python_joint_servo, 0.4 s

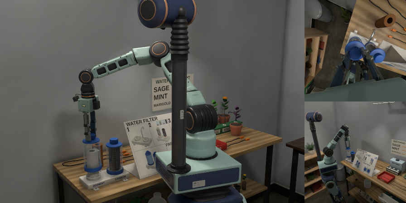R joints -8 47 59 87 -42 70 -160, 415 381 253, 0 -1 -100, 81 -59 1, 40. Torso joints 441. Base. Camera -1157 584 777, 93 -30 -23, -31 -95 -1
arm.servo_j([-0.142, 0.812, 1.021, 1.526, -0.725, 1.226, -2.798])
arm.gripper.move(0.040)
torso.move(0.441)
base.move(0.000, 0.000, 0.000)

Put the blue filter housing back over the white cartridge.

arm.servo_j([-0.150, 0.837, 0.998, 1.552, -0.749, 1.179, -2.779])
arm.gripper.move(0.026)
